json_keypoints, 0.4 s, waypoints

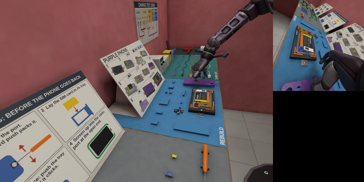R 139 -545 849, 0 0 -100, 99 -13 0, 25, tips 13 13 90, 13 64 91, 5 36 62, -9 34 56, -18 32 50. Base. Camera 828 -134 1201, -49 -75 -45, -79 60 -12
{"arm": {"points": [138.3, -544.8, 968.6, 116.6, -541.8, 848.5, 160.7, -547.8, 848.7], "thumb": [13.0, 13.2, 90.1], "index": [13.3, 64.4, 91.5], "middle": [4.8, 36.2, 62.3], "ring": [-8.7, 33.5, 55.9], "little": [-18.1, 32.4, 50.1]}, "base": [0.0, 0.0, 0.000]}

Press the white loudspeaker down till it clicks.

{"arm": {"points": [157.8, -530.4, 969.0, 141.4, -523.4, 848.9, 175.4, -537.0, 849.0], "thumb": [14.0, 16.6, 90.5], "index": [14.0, 56.2, 91.4], "middle": [4.8, 36.9, 63.0], "ring": [-8.8, 33.4, 56.2], "little": [-17.8, 32.4, 50.1]}}
